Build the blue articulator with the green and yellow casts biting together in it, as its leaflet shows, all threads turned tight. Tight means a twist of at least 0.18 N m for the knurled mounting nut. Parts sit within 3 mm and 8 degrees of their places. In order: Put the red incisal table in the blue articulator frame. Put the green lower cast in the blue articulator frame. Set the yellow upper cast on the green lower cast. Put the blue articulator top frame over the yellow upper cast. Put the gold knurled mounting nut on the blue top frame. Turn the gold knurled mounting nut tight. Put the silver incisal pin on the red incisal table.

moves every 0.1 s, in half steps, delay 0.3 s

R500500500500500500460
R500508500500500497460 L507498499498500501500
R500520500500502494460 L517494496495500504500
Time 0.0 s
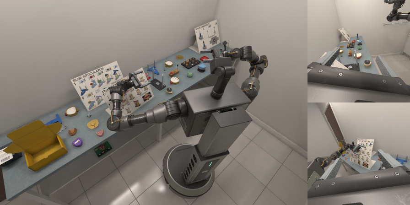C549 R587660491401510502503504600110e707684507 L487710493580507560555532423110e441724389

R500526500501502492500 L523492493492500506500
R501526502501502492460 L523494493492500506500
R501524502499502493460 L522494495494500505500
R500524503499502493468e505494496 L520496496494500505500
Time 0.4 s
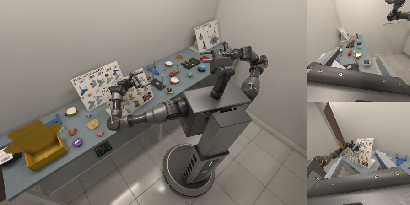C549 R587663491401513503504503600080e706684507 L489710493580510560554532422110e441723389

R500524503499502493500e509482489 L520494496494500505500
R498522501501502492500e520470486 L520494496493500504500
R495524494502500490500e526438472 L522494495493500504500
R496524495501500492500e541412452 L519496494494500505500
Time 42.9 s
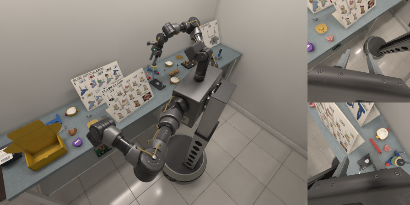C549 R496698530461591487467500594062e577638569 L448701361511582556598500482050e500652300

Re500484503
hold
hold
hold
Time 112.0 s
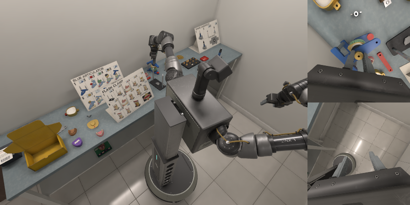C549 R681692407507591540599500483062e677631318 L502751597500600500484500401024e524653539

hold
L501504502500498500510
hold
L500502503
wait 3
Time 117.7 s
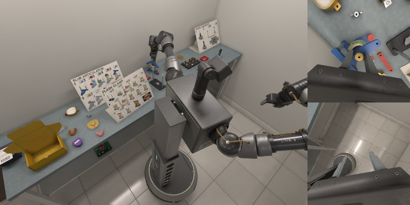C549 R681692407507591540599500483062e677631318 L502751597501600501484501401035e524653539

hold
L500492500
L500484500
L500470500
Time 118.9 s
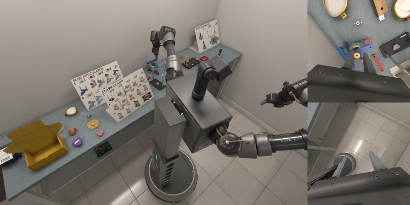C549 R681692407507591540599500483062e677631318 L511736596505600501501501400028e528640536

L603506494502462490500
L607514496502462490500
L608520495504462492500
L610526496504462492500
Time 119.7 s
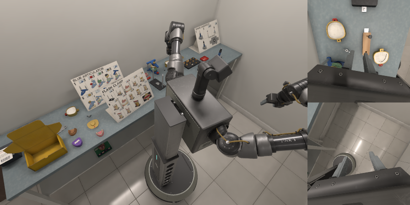C549 R681692407507591540599500483062e677631318 L552739593515598509551500414028e544632533

L526522499
L504514499
L500508500
hold
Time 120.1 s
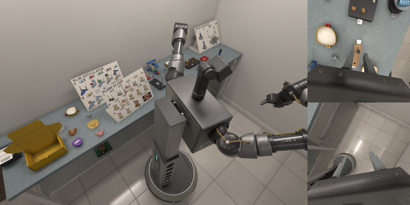C549 R682692407507591540599500483062e677631318 L564744593517598513563500422028e549635533

hold
hold
L497510500
L497522500503500500500
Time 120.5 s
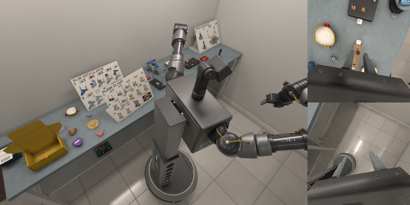C549 R681692407507591540599500483062e677631318 L564746593517598513563499422028e549635533

L496530501e509520508
L498532501
L500530500
L502524499
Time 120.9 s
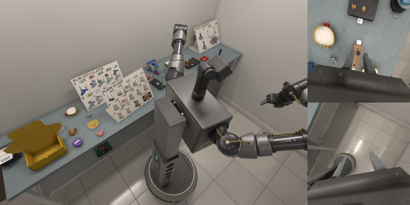C549 R681692407507591540599500483062e677631318 L564749593517598514563500422028e550638534

L499512498
hold
hold
L500500500500500500472
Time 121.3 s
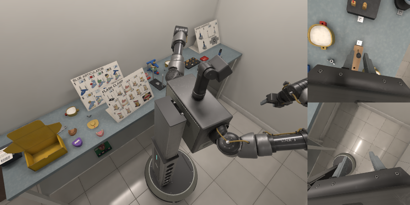C549 R681692407507591540599500483062e677631318 L564754593517598514563500422028e550641536

hold
hold
hold
hold
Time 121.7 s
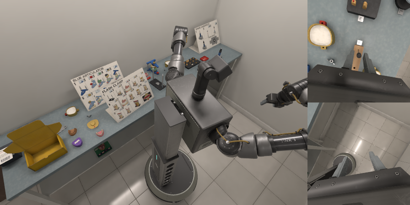C549 R681692407507591540599500483062e677631318 L564754593517598514563500422025e550641536

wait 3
L500488500
L500472500500498500500
L500454500
L497440497
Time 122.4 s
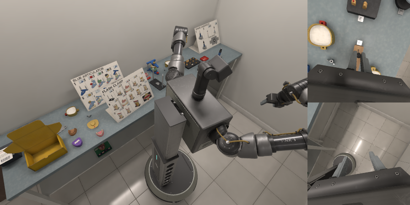C549 R681692407507591540599500483062e677631318 L564754593517598514563500422012e550641536

L483434496500492500500
L462432493500484500500
L431436490498472501500
L409438485500466503500e461444470
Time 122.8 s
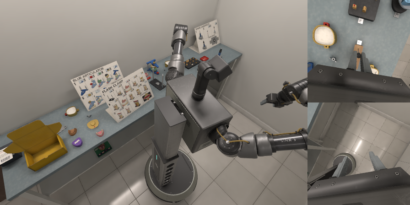C549 R681692407507591540599500483062e677631318 L563745593517598514564500423012e549633532

L394450483501462502500e457450471
L387460481501460502500e452460475
L381468480500458503500e447468477
L382474482498460501500e446476480
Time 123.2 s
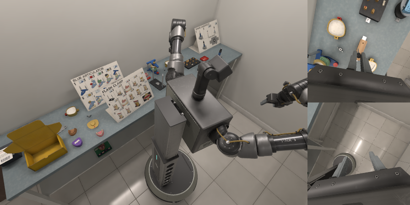C549 R681692407507591540599500483062e677631318 L549732591513598517577501437012e541622527

L384482483498464501500
L395488487501468502500
L420494489500476503500
L449496493500486503500
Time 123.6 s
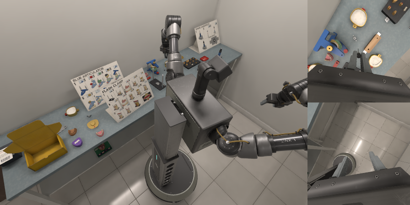C549 R681692407507591540599500483062e677631318 L526726587508598520592501460012e530617523

L476498497498494501500
L489500499
hold
hold
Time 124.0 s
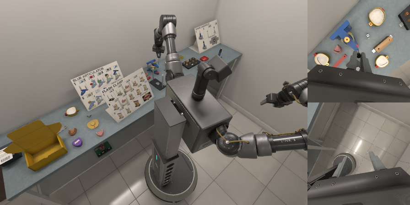C549 R681692407507591540599500483062e677631318 L512725585504598521596502474012e525616521

hold
hold
hold
hold
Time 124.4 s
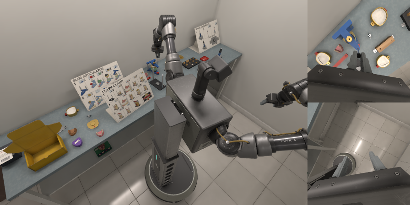C549 R681692407507591540599500483062e677631318 L511725585504598521597502474012e524616521

hold
L500508500
L501518502498498501500
L501522502
L501520502
L500518500
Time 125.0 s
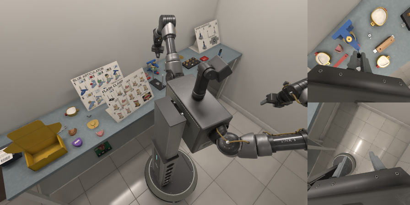C549 R681692407507591540599500483062e677631318 L511726585503598520597502475012e524617522

L499516498
L497512500
hold
hold
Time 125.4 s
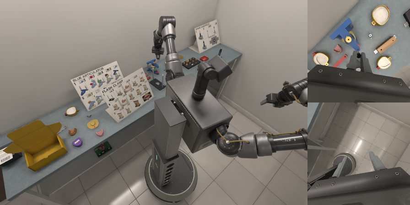C549 R681692407507591540599500483062e677631318 L511729586503598520597502475012e524619524

hold
L497498503498502501500
L498480501
L499470498
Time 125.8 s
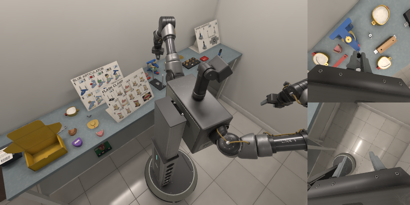C549 R681692407507591540599500483062e677632318 L511731586503598520597502475012e524620524

L499474496
L499486496
hold
hold
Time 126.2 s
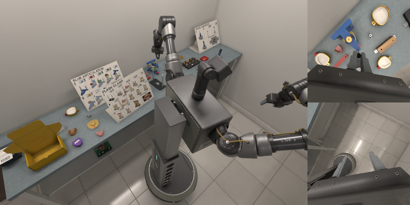C549 R681692407507591540599500483062e677631318 L511727586503598520597503474012e524618523

hold
L500498500
hold
hold
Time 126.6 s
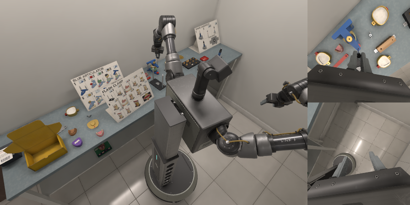C549 R681692407507591540599500483062e677631318 L511726586503598520597502474012e524617522

hold
hold
L500504500500500497500
L503510500499500496500
L503514500
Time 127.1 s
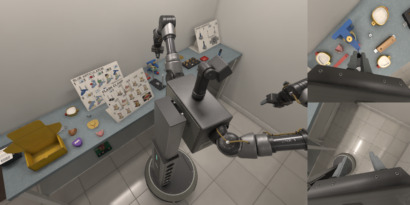C549 R681692407507591540599500483062e677631318 L511726586503598520597502474012e524617522

L500518500
L500516500
L500514500
L502508499
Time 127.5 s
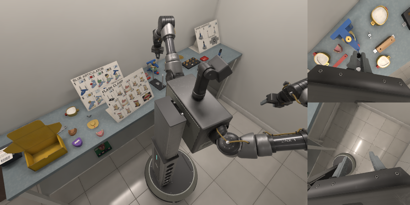C549 R681692407507591540599500483062e677631318 L511728586505598519597500474012e522619523

hold
hold
hold
hold
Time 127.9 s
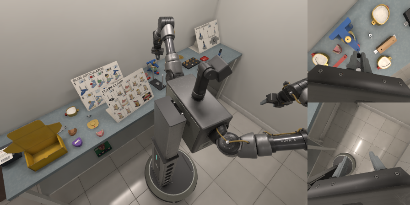C549 R681692407507591540599500483062e677631318 L511731586505598519597501474012e522620524

L499510498e505508506
L499522498
L499540498
L501552502
L500558500
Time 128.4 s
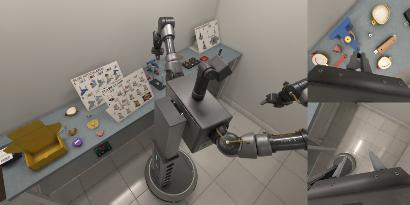C549 R681692407507591540599500483062e677631318 L511733586505598519597500474012e523622525

L500558500
L500550500
L501536502
L500524500
